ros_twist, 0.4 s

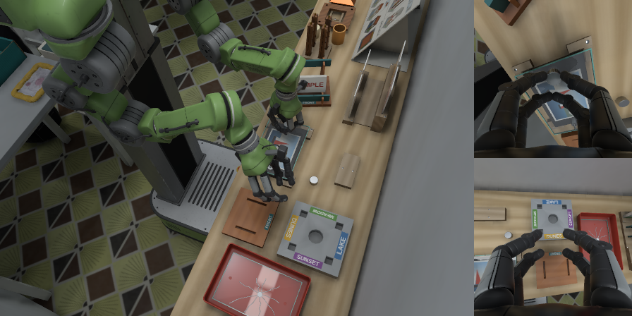R 469 -215 190, 55 -15 -82, -5 -99 15, 32, tips 19 -24 147, 18 23 147, -18 24 147, -18 -23 147. L 385 55 50, -1 -5 -100, 92 -39 0, 18, tips 19 18 146, 18 -16 146, -18 -6 142, -18 6 142. Base. Camera 595 -561 986, -28 42 -86, 92 39 -11

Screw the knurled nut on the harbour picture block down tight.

right_twist: {linear: {x: 0.000, y: 0.000, z: 0.000}, angular: {x: 0.00, y: 0.00, z: 0.00}}
right_gripper: {position: 0.032}
right_thumb: {thumb_x: 0.000, thumb_y: 0.000, thumb_z: 0.000}
right_index: {index_x: 0.000, index_y: 0.000, index_z: 0.000}
right_middle: {middle_x: 0.000, middle_y: 0.000, middle_z: 0.000}
right_ring: {ring_x: 0.000, ring_y: 0.000, ring_z: 0.000}
left_twist: {linear: {x: -0.010, y: 0.007, z: 0.001}, angular: {x: -0.01, y: 0.01, z: -0.70}}
left_gripper: {position: 0.003}
left_thumb: {thumb_x: 0.000, thumb_y: 0.013, thumb_z: 0.006}
left_index: {index_x: 0.003, index_y: -0.022, index_z: 0.011}
left_middle: {middle_x: 0.000, middle_y: -0.020, middle_z: 0.011}
left_ring: {ring_x: 0.000, ring_y: 0.016, ring_z: 0.010}
cmd_vel: {linear: {x: 0.000, y: 0.000}, angular: {z: 0.000}}
